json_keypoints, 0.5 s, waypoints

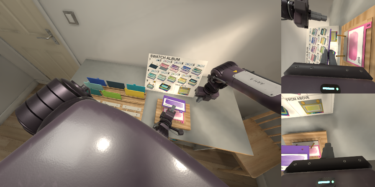R 595 -58 154, 1 0 -100, 45 -89 0, 0. L 445 46 153, 96 9 -27, -26 -9 -96, 5. Base. Head 39 58. Camera 110 44 753, 41 33 -85, 62 -78 0
{"right": {"points": [594.2, -58.3, 273.5, 590.6, -49.5, 153.5, 599.6, -67.4, 153.6]}, "left": {"points": [329.9, 35.2, 185.4, 441.8, 44.5, 141.3, 448.2, 46.8, 165.3]}, "base": [0.0, 0.0, 0.000], "head": [0.674, 1.014]}

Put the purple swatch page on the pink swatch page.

{"right": {"points": [594.0, -59.4, 273.3, 590.4, -50.4, 153.2, 599.4, -68.3, 153.3]}, "left": {"points": [320.1, -11.6, 150.8, 432.3, 10.7, 113.2, 436.6, 12.8, 132.6]}, "base": [-0.1, 0.0, 0.000]}
